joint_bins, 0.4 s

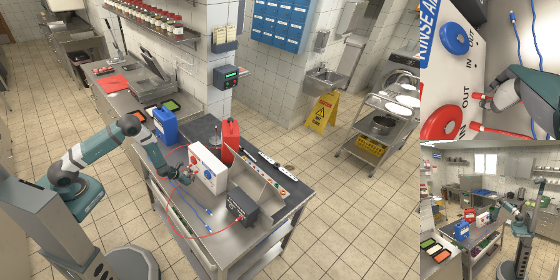R joints 41 59 109 -30 122, 524 -378 65, 92 -12 -38, -38 -57 -73, 13, tips 15 27 125, 15 66 126, 6 43 74. Torso joints 812. Base. Camera -339 -802 1138, 72 26 -64, 34 -94 1

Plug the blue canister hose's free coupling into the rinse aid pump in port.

129 125 131 128 128 43 128 129 128 129 126 128 128 128 128 128 128 128 128
